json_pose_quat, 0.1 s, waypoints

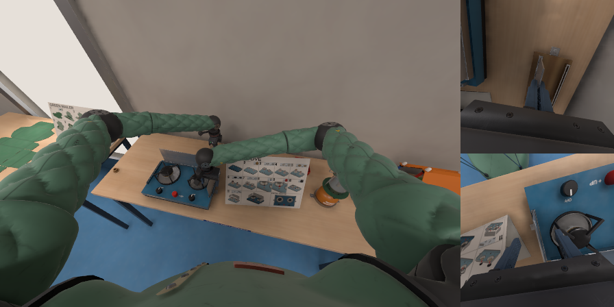R 572 73 138, 0 0 -100, 28 96 0, 70. L 860 44 100, 0 0 -100, 96 -28 0, 2. Base. Head -4 49. Camera 147 -5 861, 65 -5 -76, -7 -100 0
{"right": {"position": [0.572, 0.073, 0.138], "rotation": [0.001, -0.144, -0.990, -0.001], "gripper": 0.070}, "left": {"position": [0.860, 0.044, 0.100], "rotation": [0.002, 0.800, 0.599, 0.001], "gripper": 0.002}, "base": [0.000, 0.000, 0.000], "head": [-0.068, 0.848]}

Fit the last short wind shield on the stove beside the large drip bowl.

{"right": {"position": [0.572, 0.073, 0.149], "rotation": [0.001, -0.144, -0.990, -0.002]}, "left": {"position": [0.860, 0.045, 0.112], "gripper": 0.000}, "base": [0.000, 0.000, -0.001], "head": [-0.064, 0.840]}
